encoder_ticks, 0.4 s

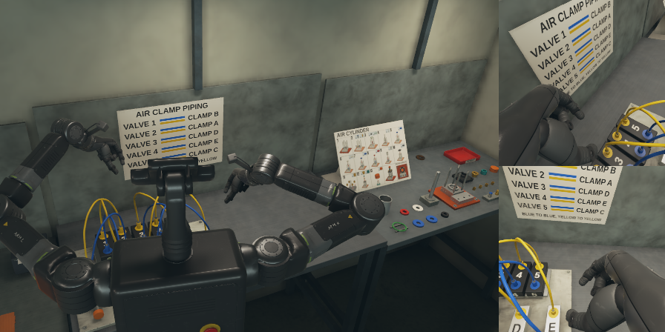R joints 100 73 -78 132 78 -67 82, 404 -194 297, 7 47 -88, 99 -14 0, 25, tips 15 19 124, 15 75 126, 6 44 74, -10 40 66, -21 39 59. L joints 95 43 -68 82 97 -72 28, 554 148 347, -15 -39 -91, -93 36 0, 25, tips 15 -19 125, 15 -75 125, 6 -43 74, -10 -40 66, -22 -39 60. Torso joints 333. Base. Camera -730 43 1110, 83 -22 -52, -23 -97 5
3186,2879,1163,3552,2938,1283,2977,25,15,19,124,15,75,126,6,44,74,-10,40,66,-21,39,59,3132,2539,1275,2982,3153,1226,2362,25,15,-19,125,15,-75,125,6,-43,74,-10,-40,66,-22,-39,60,333,0,0,2048

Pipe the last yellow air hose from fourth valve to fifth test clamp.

done
